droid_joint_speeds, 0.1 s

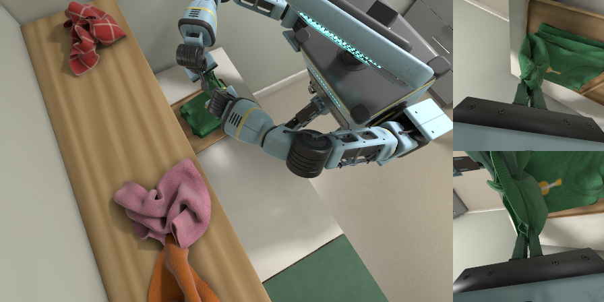R joints 135 50 -108 102 -72 105 -43, 445 -313 196, -35 -19 -92, 93 1 -36, 6. L joints 135 -7 -114 73 -28 49 149, 437 -203 194, -30 -56 -77, 93 1 -37, 8. Torso joints 390. Base. Camera 667 285 1044, -16 -31 -94, -90 45 0

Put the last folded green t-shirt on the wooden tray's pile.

[-0.13, -0.14, -0.01, -0.26, -0.10, -0.07, -0.18, 0.97, -0.09, -0.03, -0.09, -0.14, -0.02, -0.02, 0.02, 0.95, 0.000, 0.000, 0.000, 0.00]
